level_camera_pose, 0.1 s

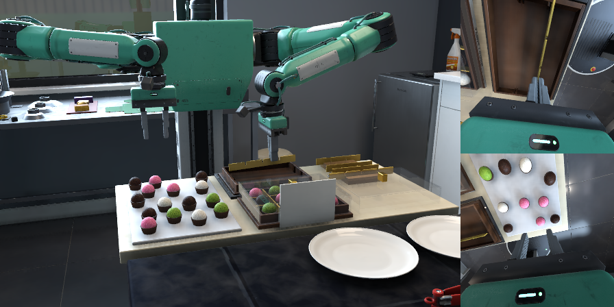R -199 283 1188, 0 100 0, -98 0 -20, 39. L 116 379 1281, 5 100 1, -25 0 97, 1. Base. Camera 1205, -1 28 96, 100 2 0
R450571547500600500402500480039 L529595570505600501475500597001 B500500500

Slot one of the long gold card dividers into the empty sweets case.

L529596570505600501475500597000
